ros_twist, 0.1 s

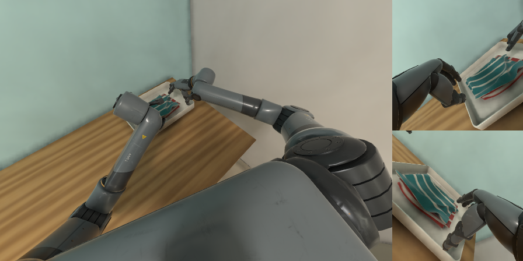R 649 -142 894, 19 14 -97, 81 54 23, 96, tips 17 -12 122, 29 106 123, 6 107 125, -18 107 121. L 552 72 975, 23 7 -97, -94 -25 -24, 32, tips 17 -23 123, 26 -71 125, 6 -71 124, -15 -71 121. Base. Head -22 58. Camera 114 -26 1407, 49 -20 -85, -38 -93 0

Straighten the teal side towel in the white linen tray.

right_twist: {linear: {x: 0.016, y: 0.009, z: -0.001}, angular: {x: -0.06, y: -0.02, z: 0.09}}
right_gripper: {position: 0.087}
right_thumb: {thumb_x: 0.001, thumb_y: 0.082, thumb_z: 0.004}
right_index: {index_x: -0.003, index_y: -0.051, index_z: 0.005}
right_middle: {middle_x: 0.000, middle_y: -0.056, middle_z: 0.000}
right_ring: {ring_x: 0.004, ring_y: -0.061, ring_z: 0.000}
left_twist: {linear: {x: 0.000, y: 0.000, z: 0.000}, angular: {x: 0.00, y: 0.00, z: 0.00}}
left_gripper: {position: 0.032}
left_thumb: {thumb_x: 0.000, thumb_y: 0.000, thumb_z: 0.000}
left_index: {index_x: 0.000, index_y: 0.000, index_z: 0.000}
left_middle: {middle_x: 0.000, middle_y: 0.000, middle_z: 0.000}
left_ring: {ring_x: 0.000, ring_y: 0.000, ring_z: 0.000}
cmd_vel: {linear: {x: 0.000, y: 0.000}, angular: {z: 0.00}}
head: {pan: 0.00, tilt: 0.00}
